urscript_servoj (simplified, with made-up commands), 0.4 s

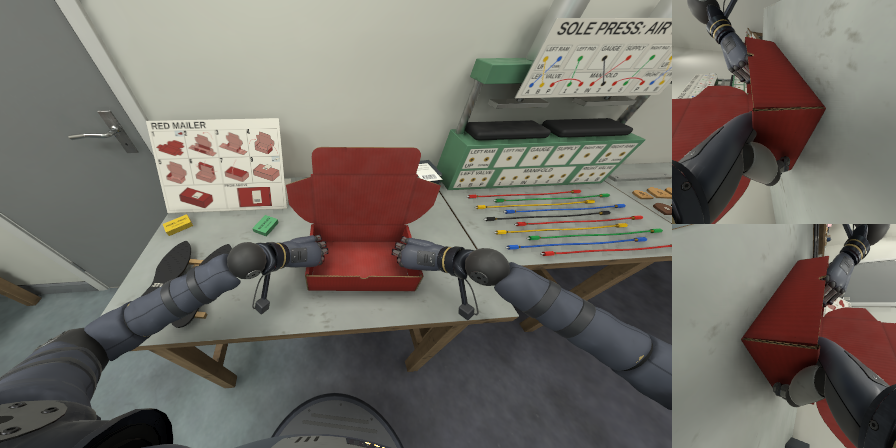R joints 35 56 -54 116 57 -35 -55, 525 -154 25, 71 2 -70, -3 100 0, 8, tips 14 33 125, 21 55 125, 4 57 125, -13 55 122, -27 55 109. L joints 25 46 -45 123 36 -47 -39, 502 117 27, 69 5 -72, -11 99 -3, 4, tips 9 -38 121, 21 -57 123, 4 -59 123, -12 -59 120, -28 -62 110. Torso joints 633. Base. Head 6 46. Camera 123 9 546, 70 7 -71, 10 -99 0
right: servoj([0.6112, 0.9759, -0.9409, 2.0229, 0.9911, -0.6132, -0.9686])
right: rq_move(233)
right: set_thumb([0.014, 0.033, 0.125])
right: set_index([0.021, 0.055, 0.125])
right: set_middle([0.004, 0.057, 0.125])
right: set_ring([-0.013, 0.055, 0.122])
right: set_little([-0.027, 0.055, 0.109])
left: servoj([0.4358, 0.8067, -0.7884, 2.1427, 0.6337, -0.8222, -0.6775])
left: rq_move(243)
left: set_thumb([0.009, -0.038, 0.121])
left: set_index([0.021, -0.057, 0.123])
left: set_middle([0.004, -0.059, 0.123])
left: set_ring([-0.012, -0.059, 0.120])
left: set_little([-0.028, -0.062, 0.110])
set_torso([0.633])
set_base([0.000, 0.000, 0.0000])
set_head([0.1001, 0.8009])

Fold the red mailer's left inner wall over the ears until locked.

right: servoj([0.5760, 0.9983, -0.9342, 2.0396, 0.9689, -0.5709, -0.9662])
right: rq_move(255)
right: set_thumb([0.016, 0.039, 0.124])
right: set_index([0.021, 0.054, 0.125])
right: set_middle([0.004, 0.058, 0.125])
right: set_ring([-0.013, 0.054, 0.121])
right: set_little([-0.027, 0.054, 0.109])
left: servoj([0.4805, 0.8213, -0.8393, 2.0845, 0.7161, -0.7566, -0.7848])
left: rq_move(254)
left: set_thumb([0.018, -0.060, 0.112])
left: set_index([0.020, -0.050, 0.120])
left: set_middle([0.004, -0.057, 0.122])
left: set_ring([-0.012, -0.058, 0.120])
set_torso([0.631])
